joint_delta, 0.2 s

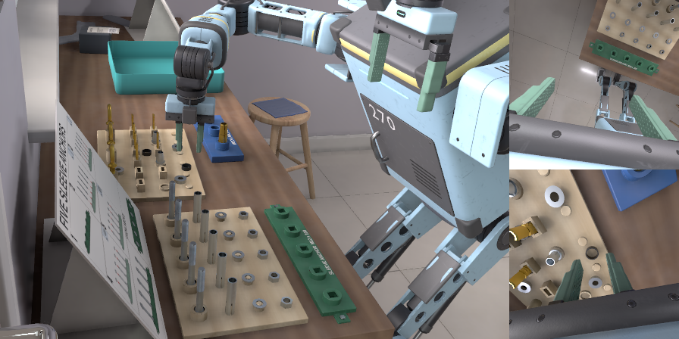R joints 124 54 -102 110 -91 81 -12, 489 -273 73, -1 -1 -100, -92 39 0, 35. L joints 24 137 39 108 143 -95 41, 368 278 418, 0 0 -100, 0 -100 0, 110. Torso joints 352. Base. Camera 907 907 689, -40 -79 -47, -91 41 9

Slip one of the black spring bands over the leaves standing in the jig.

R490491498489487487476500 L501499500500500499500500 B500500500
